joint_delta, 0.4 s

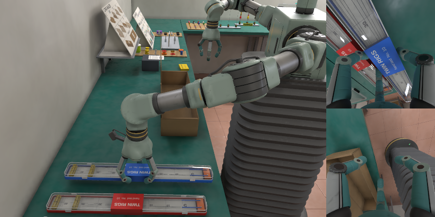R joints 108 64 -104 134 -116 104 67, 355 -284 990, 0 0 -100, -86 50 0, 74, tips 0 -45 147, 39 23 147, -39 22 146. L joints 93 56 -119 62 -98 80 -100, 533 523 856, 0 0 -100, 18 -98 0, 61, tips 0 48 147, 27 -21 145, -27 -21 145. Torso joints 369. Base. Camera 363 1088 1436, 15 -85 -50, -98 -18 2

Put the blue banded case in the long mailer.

R500500500499500500499501i500500500m500500500 L636710461876339569661485t500487498i501508499m499508499 B500500500
